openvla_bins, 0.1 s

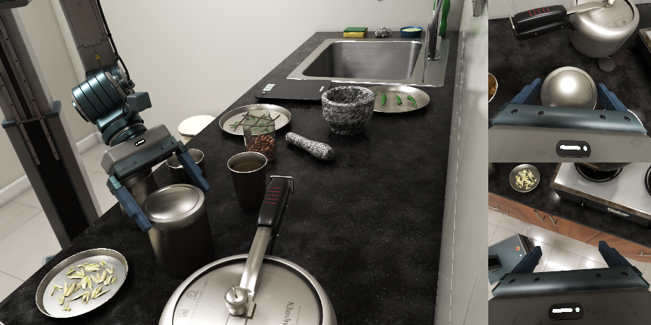R -660 138 398, 61 70 36, -4 48 -88, 110. L -109 64 613, 59 81 -7, -68 44 -58, 106. Camera 472, -11 -85 -51

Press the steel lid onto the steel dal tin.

128 128 128 128 128 128 255 128 128 128 128 128 128 221
